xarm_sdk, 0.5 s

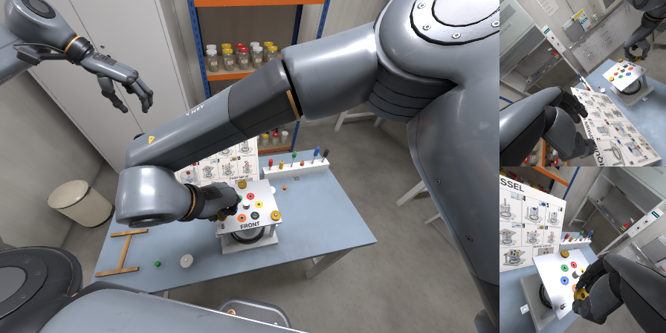R 322 126 261, -1 -1 -100, 77 -63 0, 19, tips 17 28 123, 25 63 124, 6 65 124, -14 43 56. L 522 422 411, 0 0 -100, -34 94 0, 40, tips 16 -18 123, 26 -75 125, 6 -75 125, -13 -40 67. Base. Head 10 48. Camera 127 16 671, 66 12 -74, 18 -98 0
right.set_servo_cartesian([322.5, 125.6, 260.9, 179.8, 0.8, 50.8])
right.set_gripper_position(168)
right.move_thumb(16.8, 28.4, 122.7)
right.move_index(25.0, 62.8, 124.0)
right.move_middle(5.6, 64.9, 124.1)
right.move_ring(-13.6, 42.8, 55.9)
left.set_servo_cartesian([522.1, 421.9, 411.3, -179.9, -0.1, -160.1])
left.set_gripper_position(353)
left.move_thumb(16.5, -18.4, 123.4)
left.move_index(26.1, -74.7, 124.7)
left.move_middle(5.6, -74.8, 124.9)
left.move_ring(-13.1, -40.4, 66.5)
base.move(0.0, 0.0, 0.0)
head.move(10.3, 48.0)

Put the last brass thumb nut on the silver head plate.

right.set_servo_cartesian([319.7, 128.5, 230.1, 180.1, 0.7, 50.8])
right.set_gripper_position(36)
right.move_thumb(20.4, 55.6, 112.1)
right.move_index(24.0, 49.2, 119.2)
right.move_middle(5.6, 49.9, 117.2)
right.move_ring(-13.5, 42.9, 55.8)
left.set_servo_cartesian([522.7, 420.8, 411.7, -179.9, -0.1, -160.1])
left.set_gripper_position(357)
left.move_thumb(16.6, -17.6, 123.2)
left.move_index(25.9, -74.9, 124.7)
left.move_ring(-13.3, -40.4, 66.6)
